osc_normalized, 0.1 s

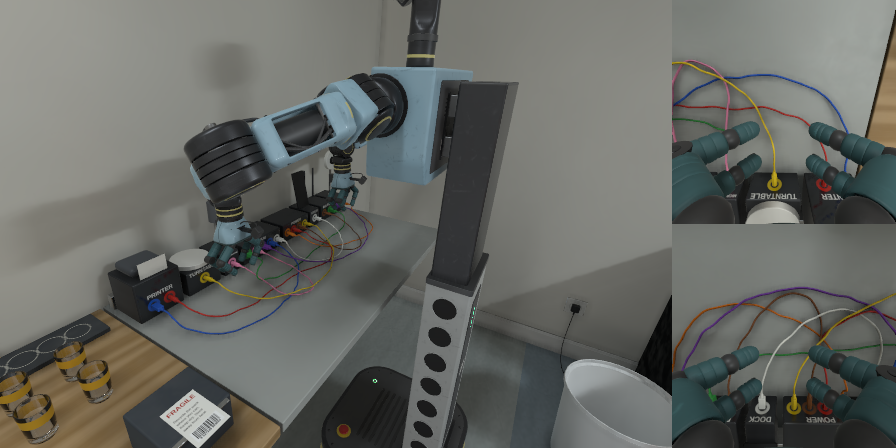R 341 -186 125, -7 -1 -100, -1 100 -1, 44, tips 19 -30 114, 19 30 114, -19 30 114, -19 -30 114. L 341 320 125, -7 0 -100, 0 100 0, 43, tips 19 30 114, 19 -30 114, -19 -30 114, -19 30 114. Base. Camera -232 823 566, 47 -79 -40, -85 -52 2

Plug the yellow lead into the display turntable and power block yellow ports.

done
